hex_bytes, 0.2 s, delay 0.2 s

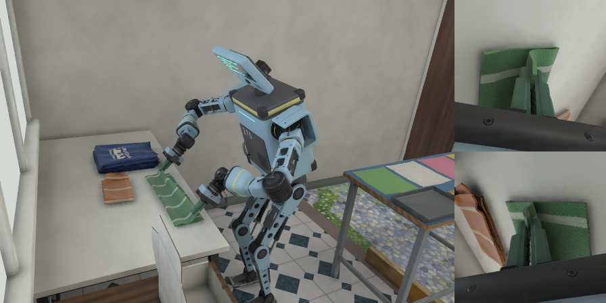R -307 924 1795, -61 74 -28, 67 68 31, 4. L -95 923 1393, -61 74 -28, -67 -67 -32, 3. Base. Camera 1769, 2 40 91, 100 -6 0

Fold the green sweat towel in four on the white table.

7FE84F7F484F826801FFF8057AD7F87BE8137EDFF8800800800
